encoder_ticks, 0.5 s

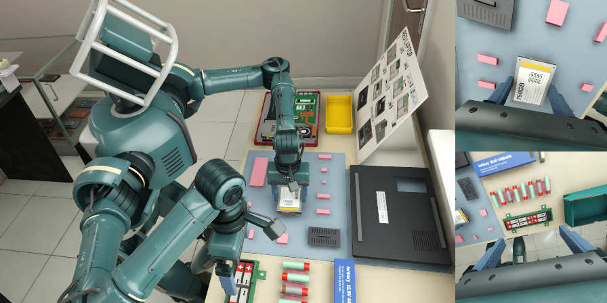R joints 114 71 -82 114 -68 115 -131, 351 -325 254, -1 0 -100, 0 -100 0, 110. L joints 88 21 -94 102 87 -85 -7, 409 27 34, 0 0 -100, -100 -3 0, 69. Torso joints 266. Base. Camera 507 -690 866, -26 71 -66, 97 21 -15
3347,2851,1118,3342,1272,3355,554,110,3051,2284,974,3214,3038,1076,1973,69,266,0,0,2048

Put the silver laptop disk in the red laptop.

3347,2851,1118,3342,1272,3355,554,110,3074,2467,1003,3368,3063,1043,1942,64,266,0,0,2048
